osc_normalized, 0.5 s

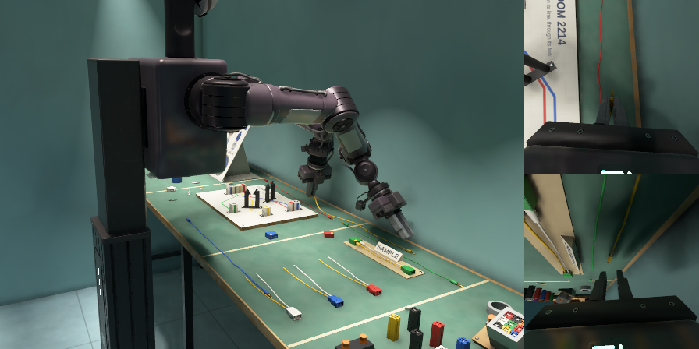R 618 -249 52, 18 -68 -71, 96 26 0, 18. L 623 224 41, 13 38 -92, 99 -15 7, 7. Base. Camera -318 -1086 526, 47 84 -25, 87 -48 2

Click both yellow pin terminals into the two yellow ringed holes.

[0.010, -0.022, -0.142, 0.000, 0.000, 0.000, 0.68, 0.000, 0.000, 0.000, 0.000, 0.000, 0.000, 1.00, 0.000, 0.000, 0.000]
